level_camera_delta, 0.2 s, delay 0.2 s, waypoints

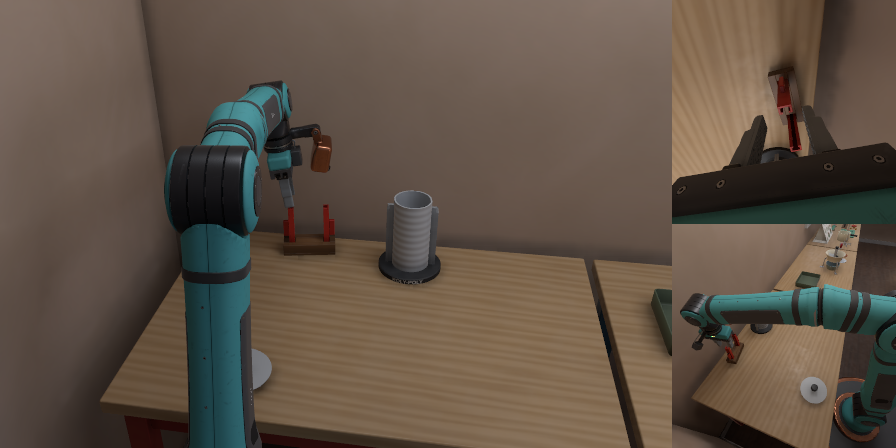R -112 737 1360, 14 99 0, -2 0 100, 45. Camera 883, 0 51 86, 100 1 0

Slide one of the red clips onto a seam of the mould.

R500530502
